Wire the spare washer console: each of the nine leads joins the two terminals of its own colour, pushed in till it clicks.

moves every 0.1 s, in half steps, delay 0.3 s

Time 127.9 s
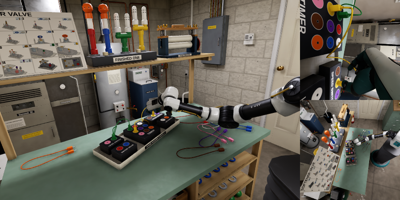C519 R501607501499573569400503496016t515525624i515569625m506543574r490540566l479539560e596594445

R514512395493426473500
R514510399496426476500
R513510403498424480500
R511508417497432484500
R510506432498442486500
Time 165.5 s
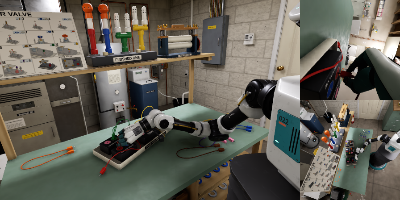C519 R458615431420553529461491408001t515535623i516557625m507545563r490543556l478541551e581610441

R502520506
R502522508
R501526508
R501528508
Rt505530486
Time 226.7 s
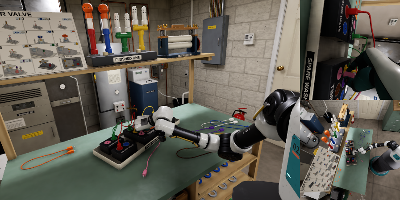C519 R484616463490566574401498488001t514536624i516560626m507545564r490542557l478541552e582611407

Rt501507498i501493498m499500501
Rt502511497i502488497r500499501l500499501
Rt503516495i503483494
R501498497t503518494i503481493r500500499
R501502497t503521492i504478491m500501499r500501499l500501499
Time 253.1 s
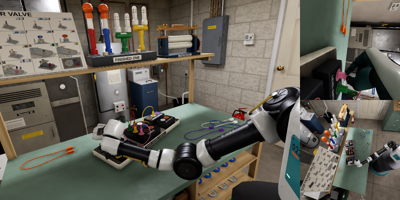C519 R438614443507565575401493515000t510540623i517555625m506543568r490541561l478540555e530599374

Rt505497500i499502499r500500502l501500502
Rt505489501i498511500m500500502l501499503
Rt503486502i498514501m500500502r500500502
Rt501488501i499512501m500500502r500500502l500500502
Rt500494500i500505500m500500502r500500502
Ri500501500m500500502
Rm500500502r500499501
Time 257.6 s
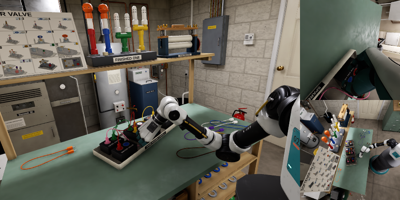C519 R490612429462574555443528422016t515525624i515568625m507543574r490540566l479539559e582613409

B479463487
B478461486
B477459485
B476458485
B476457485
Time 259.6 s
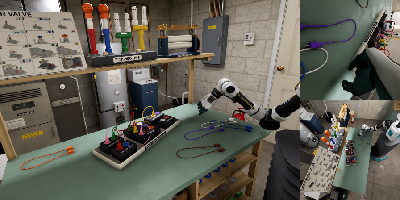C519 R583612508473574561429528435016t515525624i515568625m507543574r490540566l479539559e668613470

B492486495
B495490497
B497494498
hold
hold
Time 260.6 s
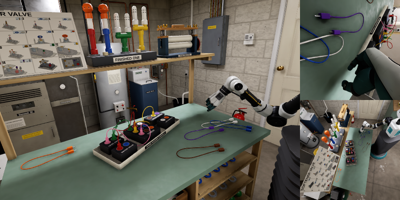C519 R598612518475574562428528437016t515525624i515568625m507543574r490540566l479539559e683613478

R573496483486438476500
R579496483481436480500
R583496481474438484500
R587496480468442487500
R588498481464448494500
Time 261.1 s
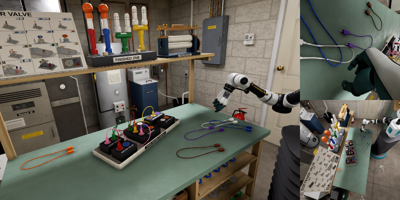C519 R610612516466582547461533414016t515525624i515568625m507543574r490540566l479539559e701597494

R584502483463456499500
R566512485469470504500
R546526488475480504500
R524536492
R507538493494494500500
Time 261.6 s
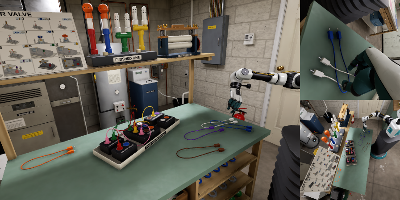C519 R631613510460591508507511401016t515525624i515568625m507543574r490540566l479539559e719565504

R498524496
hold
hold
hold
R506514497500502500500
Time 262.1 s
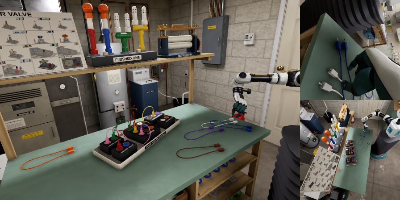C519 R637621508458591493516500401016t515525624i515568625m507543574r490540566l479539559e720566503

R508532497
R507544495499502499500
R503544494
R497536494500502500500
R494524497
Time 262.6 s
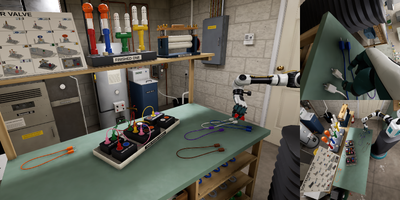C519 R638626508458591494515500401016t515525624i515568625m507543574r490540566l479539559e721568502

hold
R499502499
R500498497
hold
hold
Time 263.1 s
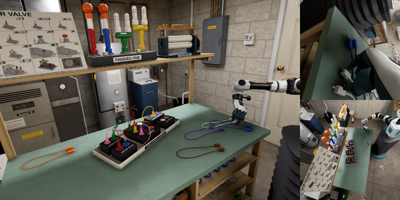C519 R637632508458591494514500401016t515525624i515568625m507543574r490540566l479539559e720576500

Rt500505500i500495500
hold
Ri500495500
Rt500504500i500494500
hold
Rt500504500i501494500
Rt500504500i501494500
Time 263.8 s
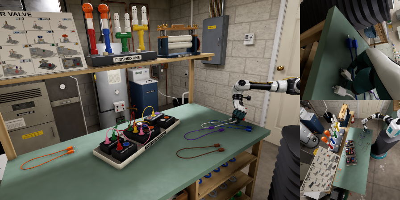C519 R637632507458591494514500401009t515529624i515564626m507543574r490540566l479539559e720576500

Rt500500499i500498499
Rt500503499i500495498m500500498r500500499l500500499
Rm500500497r500500498l500500498
Rt501506499i501496499r500500497
Rm500500497l500501498
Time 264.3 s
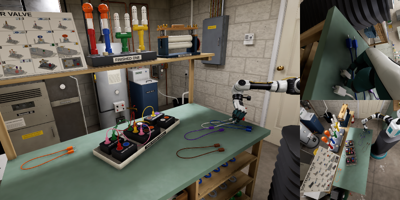C519 R637632507458591494514500401004t515532625i516558626m507543574r490540566l479539559e720576500

hold
Rt500504499i500495499r500501499
hold
R500494497
R500482497
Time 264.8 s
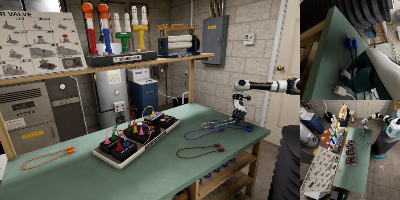C519 R637632507458591494514500401003t515533624i516558626m507543570r490540563l478540557e720576500

R498468496500502497500
R495460487500508492500
R491462475498516485500
R486474460496526475500
R481488447496536469500
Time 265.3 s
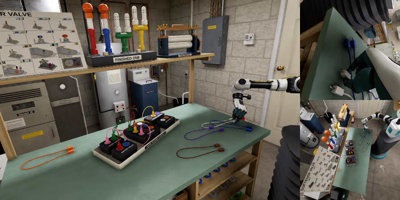C519 R637630507459591494514500401003t515533624i516558626m507543570r490541562l478540556e720573501

R476500440494544465500
R475504436494548465500
R475504433493554466500
R476504434493556469500
R476506432492562471500
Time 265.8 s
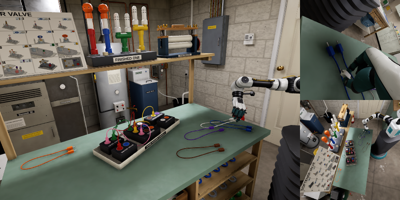C519 R634625498478598499490497401003t515533624i516558626m507543570r490541562l478540556e719576500

R476506432489564474500
R476506432486566476500
R478508436482564478500
R480510448476554475500
R484514464469540474500
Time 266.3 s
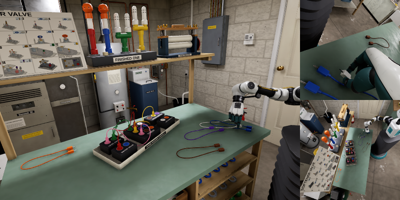C519 R629627482504600496443499418003t515533624i516558626m507543570r490541562l478540556e716591493

R487516485461524472500
R491518498455510469500
R493514505452502469500
R493512505454500471500
R496508504462500476500
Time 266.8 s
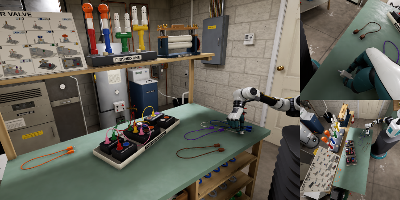C519 R626630470519594470416500446003t515533624i516558626m507543570r490541562l478540556e712604484

R497506503470498483500
R500502500483498489500
hold
hold
hold
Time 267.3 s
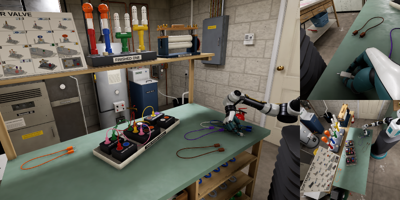C519 R625633471537571440415500447003t516532624i516558626m507543570r490541562l478540556e699611481

Rt500508498i501491497m500500499r500500499l501500499
Rt501512497i502488496m500500497r500500497l501501498
Rt501514496i502486495
Rt501515495i503485494m500500497r500500497l500500498
Rm500500497r499501497l500500498
Rm500500497
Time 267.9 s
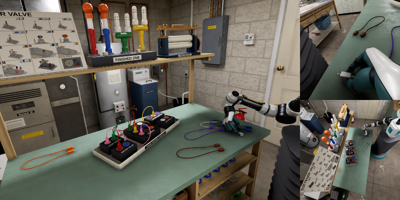C519 R625633471539568438415500447002t516533624i516557626m507544569r490541561l479540555e697611481

Rt500510497i501490496m500501498l500501498
Rt500506499i500493498r500501499
hold
R500490497t500511497i502488496m500500501r500500501l500500501
R499474499t501518494i503481493r500500501
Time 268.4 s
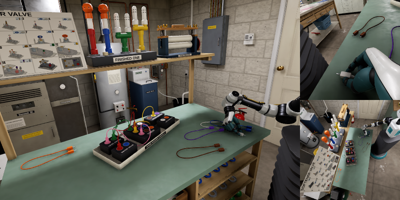C519 R625633471539568438415500447002t516533624i517557626m507544564r490542557l478541552e697611481

R499450501502500504500t502519493i504480492m499500500r500501500l501500500
R496428504506500508500t502517494i503484493m500501499r500501499
R496412507512498517500i502484493l500500499
R492404512516496523500i499483493m500500499r500500499l500500499
R491398513519496526500
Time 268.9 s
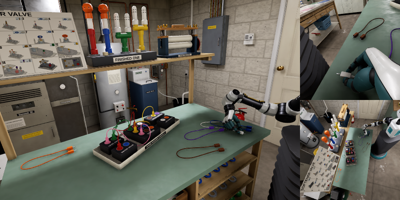C519 R625629471538569438415499447002t515533624i517557626m507544565r490542558l478542553e698609483

R489396515520496529500t503515495
R489398515520496529500t504519493i502479491
R489398515521496530500t505522491i503476489
R489400515522498529500t505526490i503473487
R489402515521498527500t505529488i504470485
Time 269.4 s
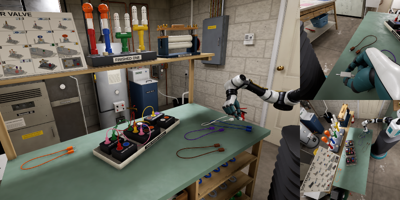C519 R623607475526583450418492444002t515534624i518557626m506545563r490543556l478542551e702594495

R489400515521498527500t505532485i507468483
R489400515521496527500t504533484i507467482
R489400515522496529500i507467481
R489404515521498527500
R489402515522498529500
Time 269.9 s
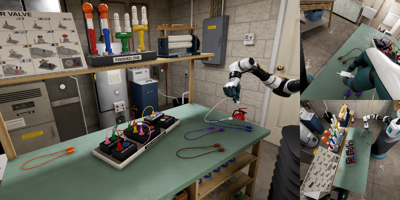C519 R619583480505594467422483439001t516534624i516557626m506545563r490543556l478542551e705576504

R489402515522498529500
R489402515522498529500
R489402515521500527500
R488404513522500526500
R488404513522500526500
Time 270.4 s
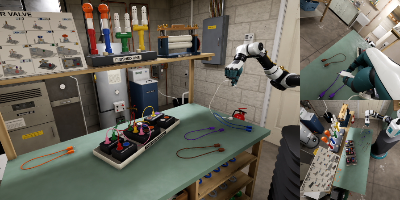C519 R616557485479597487430476433001t516535624i516557626m506545563r490543556l478542551e701566508

R486402515524500527500
R489404515524500527500
R489404515524500527500
R489404515524500527500t503530487i506469484r500501499
R489402515524500527500t502525489i505474487m500500499
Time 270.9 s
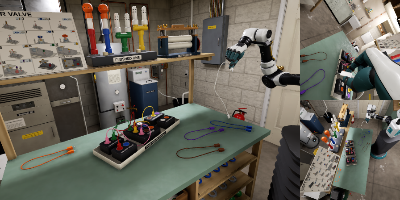C519 R613536490460591503435474429001t516535624i516557626m506545563r490543556l478542551e689563510

R488404513524502527500t503528488i506471485
R489414512521502525500t503531485i506468482
R492430509516502521500t504533484i507466481
R496450504512502514500
hold
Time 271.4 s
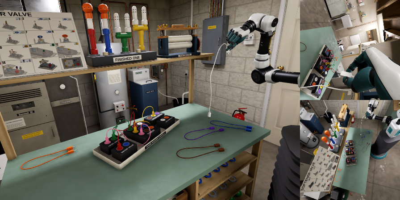C519 R609510495438576522441474423001t516535624i516557626m506545562r490544556l478542551e668553508

R500490497t502526489i505473487
Rt501518494i504480492m500501499l500501499
Rt501515495i503483493m500501500
hold
Rt503515495m500500501l500499500
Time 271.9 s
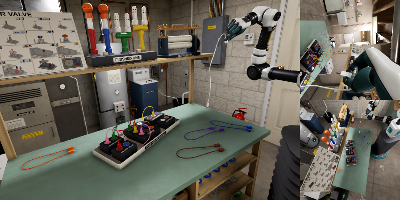C519 R608502497433569527442475422001t516535624i516557626m506545562r490544556l478542551e664550507

hold
hold
R498508490499498499500
R494524483500494494500t502517494i502484494
R488542472497488489500
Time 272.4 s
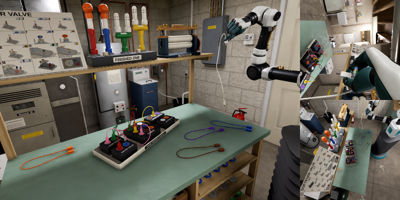C519 R608502497433569527442475422003t516533624i516557626m506546562r490544555l478542550e663550507

R483556462497484483500
R481560461495484485500
R485552467497486486500
R491532478497492492500t502518494i504482493
R498512487t501516495i503483494
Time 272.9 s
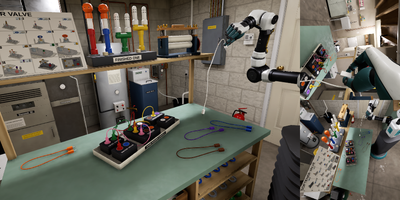C519 R605510493436574521446477419002t516534624i516557626m506545562r490544555l478542550e664555507

R501500493
Ri500483493
hold
hold
hold
